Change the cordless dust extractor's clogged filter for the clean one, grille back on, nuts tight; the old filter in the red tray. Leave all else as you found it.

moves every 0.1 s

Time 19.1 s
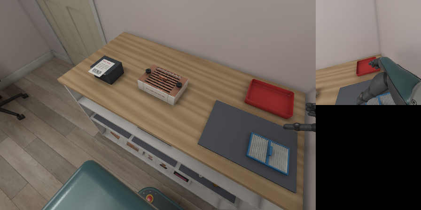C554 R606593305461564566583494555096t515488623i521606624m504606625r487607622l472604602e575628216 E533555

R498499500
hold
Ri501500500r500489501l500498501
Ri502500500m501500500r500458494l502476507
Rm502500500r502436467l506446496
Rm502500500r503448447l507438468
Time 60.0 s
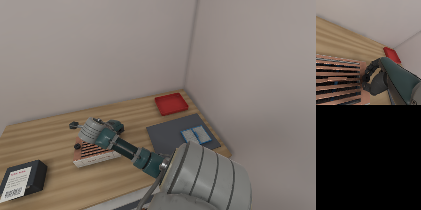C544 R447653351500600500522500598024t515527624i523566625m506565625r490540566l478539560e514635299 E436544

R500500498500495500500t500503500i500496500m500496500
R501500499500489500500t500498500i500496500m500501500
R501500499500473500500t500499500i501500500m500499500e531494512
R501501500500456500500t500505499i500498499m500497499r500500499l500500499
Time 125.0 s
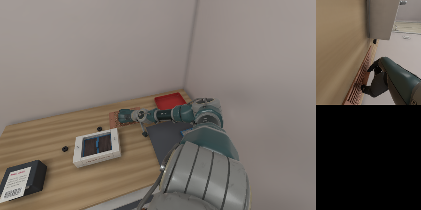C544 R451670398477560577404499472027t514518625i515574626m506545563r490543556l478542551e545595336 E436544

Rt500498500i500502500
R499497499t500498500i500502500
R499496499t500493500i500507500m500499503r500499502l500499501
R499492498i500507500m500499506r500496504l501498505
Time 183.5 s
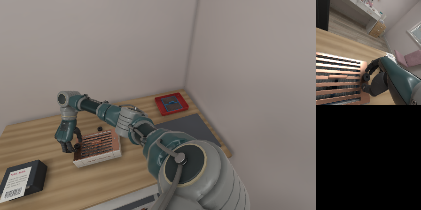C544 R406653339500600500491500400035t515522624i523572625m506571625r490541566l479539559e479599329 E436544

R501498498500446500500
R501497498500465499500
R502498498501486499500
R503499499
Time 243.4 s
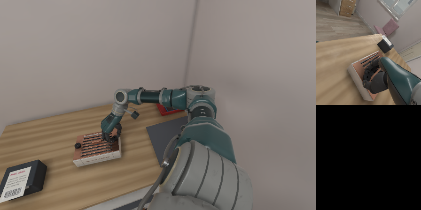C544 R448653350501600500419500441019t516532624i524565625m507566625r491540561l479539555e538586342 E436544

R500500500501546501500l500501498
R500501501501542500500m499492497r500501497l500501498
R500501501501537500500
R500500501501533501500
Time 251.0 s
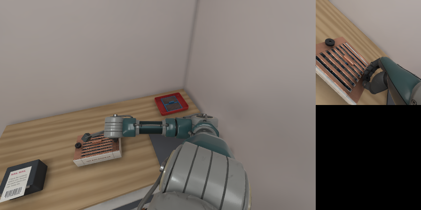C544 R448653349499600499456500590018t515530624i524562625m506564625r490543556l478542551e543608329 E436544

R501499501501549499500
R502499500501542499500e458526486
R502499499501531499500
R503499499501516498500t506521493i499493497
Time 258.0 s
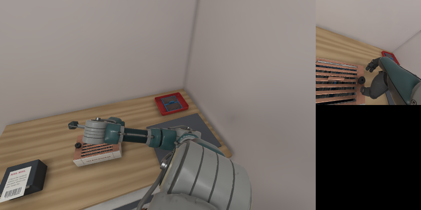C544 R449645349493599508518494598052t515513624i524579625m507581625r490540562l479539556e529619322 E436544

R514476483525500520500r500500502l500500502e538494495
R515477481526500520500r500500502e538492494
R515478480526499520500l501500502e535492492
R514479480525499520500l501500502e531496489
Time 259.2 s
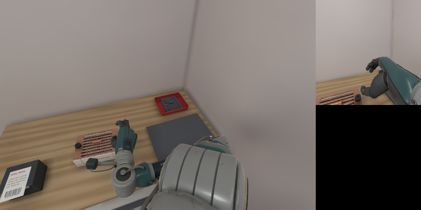C544 R458626338448557563535447577050t515514624i524579625m507580625r490540566l479539560e552618312 E436544

hold
hold
hold
hold
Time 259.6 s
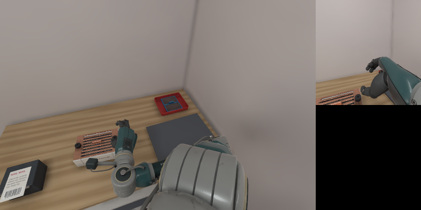C544 R458626338448557563535447577050t515514624i524579625m507580625r490540566l479539560e552618312 E436544

hold
hold
hold
hold
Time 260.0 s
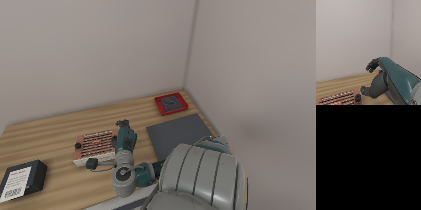C544 R458626338448557563535447577050t515514624i524579625m507580625r490540566l479539560e552618312 E436544

done
